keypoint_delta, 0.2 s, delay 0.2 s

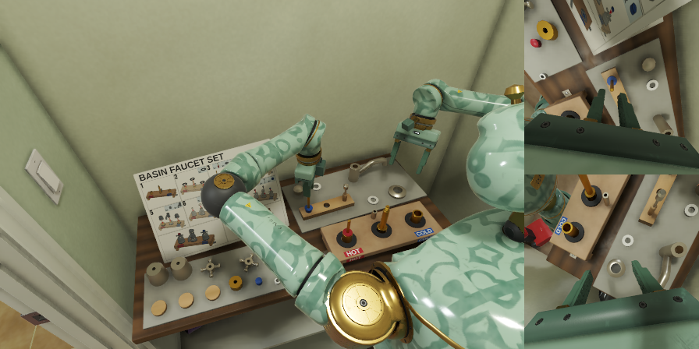R 365 692 703, -25 91 -34, -80 1 60, 70. L 66 698 639, 0 100 -1, 36 0 93, 24. Base. Camera 1675, -7 70 71, 99 10 0

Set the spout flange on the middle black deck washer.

R502572507483488481484487482 L500510499500500501500501501 B500500500
